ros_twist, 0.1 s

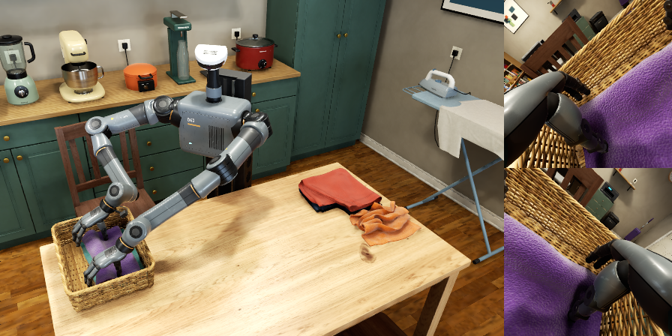R 590 -271 803, 12 -11 -99, 75 -65 16, 87, tips 17 -4 124, 28 99 125, 6 99 125, -17 99 121. L 729 -103 804, 14 -9 -99, -75 64 -16, 86, tips 18 3 124, 28 -99 125, 6 -100 124, -17 -99 121. Base. Camera 1531 722 1915, -80 -29 -53, -36 93 3

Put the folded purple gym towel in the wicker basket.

right_twist: {linear: {x: -0.013, y: 0.014, z: 0.007}, angular: {x: -0.11, y: -0.13, z: 0.04}}
right_gripper: {position: 0.086}
right_thumb: {thumb_x: 0.000, thumb_y: 0.000, thumb_z: 0.000}
right_index: {index_x: 0.000, index_y: 0.000, index_z: 0.000}
right_middle: {middle_x: 0.000, middle_y: 0.000, middle_z: 0.000}
right_ring: {ring_x: 0.000, ring_y: 0.000, ring_z: 0.000}
left_twist: {linear: {x: -0.026, y: 0.005, z: -0.002}, angular: {x: -0.11, y: -0.10, z: -0.03}}
left_gripper: {position: 0.086}
left_thumb: {thumb_x: 0.000, thumb_y: 0.000, thumb_z: 0.000}
left_index: {index_x: 0.000, index_y: 0.000, index_z: 0.000}
left_middle: {middle_x: 0.000, middle_y: 0.000, middle_z: 0.000}
left_ring: {ring_x: 0.000, ring_y: 0.000, ring_z: 0.000}
cmd_vel: {linear: {x: 0.000, y: 0.000}, angular: {z: 0.00}}
